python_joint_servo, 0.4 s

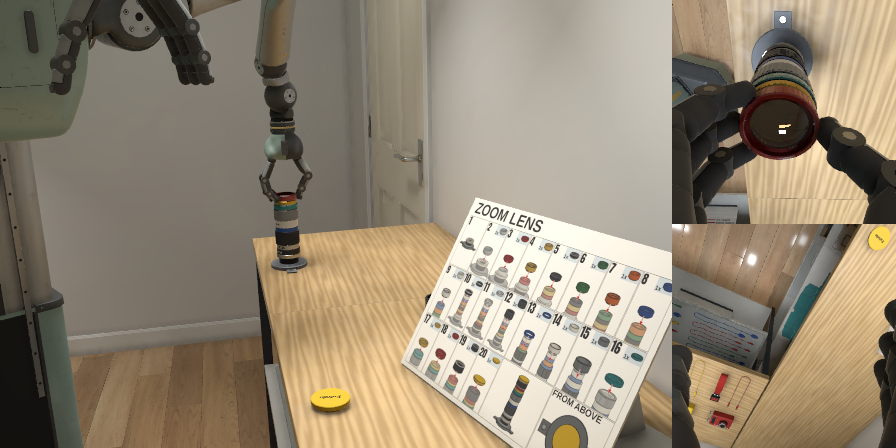R joints 135 -2 -116 81 -71 48 81, 515 45 1348, 0 0 -100, 0 100 0, 126, tips 0 -75 145, 23 74 147, 0 74 147, -23 74 147. L joints -7 110 -126 94 42 16 -34, -126 682 1032, -1 0 -100, 55 84 -1, 48, tips 0 30 144, 23 -27 146, 0 -35 147, -23 -25 146. Torso joints 921. Base. Camera 1231 -270 1363, -75 61 -24, 64 77 -5
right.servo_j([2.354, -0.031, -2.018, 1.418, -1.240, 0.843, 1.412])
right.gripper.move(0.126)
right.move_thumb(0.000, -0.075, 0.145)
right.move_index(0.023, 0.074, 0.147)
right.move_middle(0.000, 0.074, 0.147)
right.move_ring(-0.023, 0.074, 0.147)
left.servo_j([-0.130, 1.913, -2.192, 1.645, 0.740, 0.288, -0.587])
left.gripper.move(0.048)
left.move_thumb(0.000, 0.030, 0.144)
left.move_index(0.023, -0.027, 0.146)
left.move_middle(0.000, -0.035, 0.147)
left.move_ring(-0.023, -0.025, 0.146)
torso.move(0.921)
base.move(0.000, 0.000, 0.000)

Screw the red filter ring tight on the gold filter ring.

right.servo_j([2.354, -0.032, -2.018, 1.417, -1.240, 0.844, 1.412])
left.servo_j([-0.243, 1.888, -2.130, 1.641, 0.796, 0.267, -1.131])
left.gripper.move(0.033)
left.move_thumb(0.000, 0.016, 0.141)
left.move_index(0.023, -0.019, 0.144)
left.move_middle(0.000, -0.026, 0.146)
left.move_ring(-0.023, -0.020, 0.145)
